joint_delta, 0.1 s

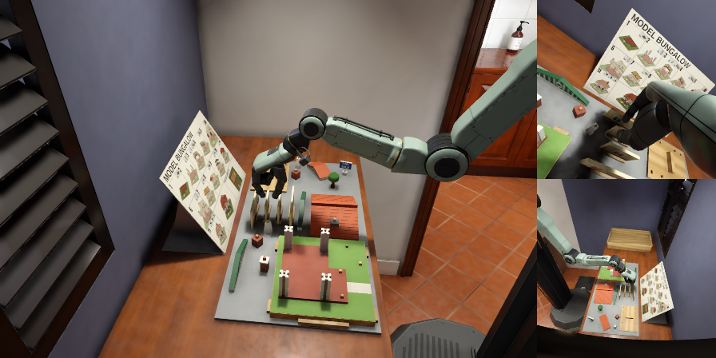R joints -2 21 83 4 -68 -7, 720 55 129, -1 0 -100, 99 15 -1, 7, tips 20 37 148, 21 74 150, 7 52 90, -13 48 80. Torso joints 811. Base. Camera 419 915 809, 27 -78 -57, -95 -32 -1

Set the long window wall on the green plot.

R517549414506542489501t500499500i500500500m500500500r500501499 B500500500
